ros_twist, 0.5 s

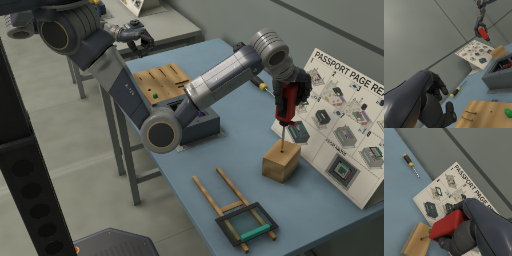R 571 -337 241, 3 0 -100, 92 39 2, 36, tips 13 21 124, 21 71 126, 4 72 126, -13 60 120, -28 65 109. L 422 311 152, 47 -47 -74, -53 52 -67, 7, tips 18 -31 106, 18 -63 108, 6 -43 74, -10 -41 66, -21 -39 60. Base. Camera -27 -1079 845, 32 74 -59, 90 -43 -6

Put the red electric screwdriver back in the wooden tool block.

right_twist: {linear: {x: 0.000, y: 0.000, z: -0.018}, angular: {x: 0.00, y: 0.00, z: 0.00}}
right_gripper: {position: 0.021}
right_thumb: {thumb_x: 0.000, thumb_y: 0.000, thumb_z: 0.000}
right_index: {index_x: 0.000, index_y: 0.000, index_z: 0.000}
right_middle: {middle_x: 0.000, middle_y: 0.000, middle_z: 0.000}
right_ring: {ring_x: 0.000, ring_y: 0.000, ring_z: 0.000}
right_little: {little_x: 0.000, little_y: 0.000, little_z: 0.000}
left_twist: {linear: {x: 0.000, y: 0.000, z: 0.000}, angular: {x: 0.00, y: 0.00, z: 0.00}}
left_gripper: {position: 0.007}
left_thumb: {thumb_x: 0.000, thumb_y: 0.000, thumb_z: 0.000}
left_index: {index_x: 0.000, index_y: 0.000, index_z: 0.000}
left_middle: {middle_x: 0.000, middle_y: 0.000, middle_z: 0.000}
left_ring: {ring_x: 0.000, ring_y: 0.000, ring_z: 0.000}
left_little: {little_x: 0.000, little_y: 0.000, little_z: 0.000}
cmd_vel: {linear: {x: 0.000, y: 0.000}, angular: {z: 0.000}}
